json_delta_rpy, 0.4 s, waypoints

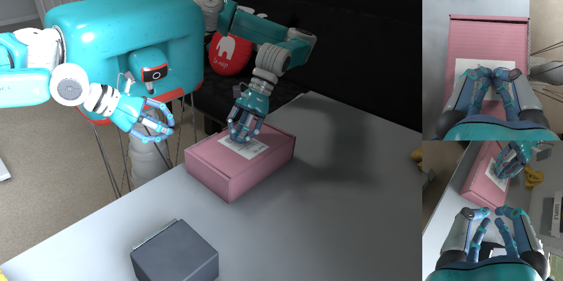R 399 -133 177, 33 71 -63, 94 -22 24, 16, tips 0 -15 123, 15 0 123, 0 14 123, -14 0 123. L 441 49 88, 5 -58 -82, -66 -63 41, 6, tips 0 10 123, 11 0 123, 0 -9 122, -9 0 123. Camera 926 -427 575, -63 50 -59, 64 77 -2

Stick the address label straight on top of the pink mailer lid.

{"right": {"position": {"x": 0.5, "y": 0.4, "z": -0.6}, "rotation": {"roll": -0.1, "pitch": 0.1, "yaw": 0.0}, "thumb": {"thumb_x": 0.0, "thumb_y": 0.5, "thumb_z": -0.2}, "index": {"index_x": 0.5, "index_y": 0.0, "index_z": 0.0}, "middle": {"middle_x": 0.0, "middle_y": -0.1, "middle_z": 0.0}, "ring": {"ring_x": 0.1, "ring_y": 0.0, "ring_z": 0.0}}, "left": {"position": {"x": 38.2, "y": 2.6, "z": -2.6}, "rotation": {"roll": 0.1, "pitch": 0.0, "yaw": 0.1}, "grip": 0.12, "thumb": {"thumb_x": 0.0, "thumb_y": 0.7, "thumb_z": 0.2}, "index": {"index_x": 0.4, "index_y": 0.0, "index_z": 0.6}, "middle": {"middle_x": 0.0, "middle_y": -9.6, "middle_z": 3.9}, "ring": {"ring_x": -3.7, "ring_y": 0.0, "ring_z": 1.1}}}
